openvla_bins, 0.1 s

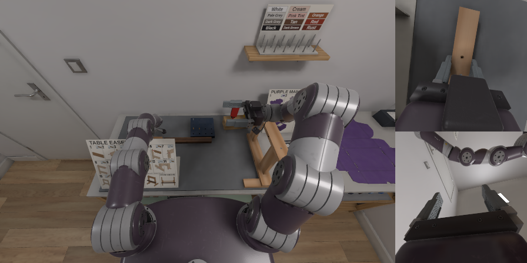R 115 -71 580, -100 0 -1, 0 76 -65, 94. L -355 53 1007, -53 51 68, 0 -80 60, 44. Base. Head -1 53. Camera 873, 0 -60 -80

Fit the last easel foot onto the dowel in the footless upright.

128 128 128 128 128 128 254 127 119 117 126 129 135 94 128 128 128 128 128
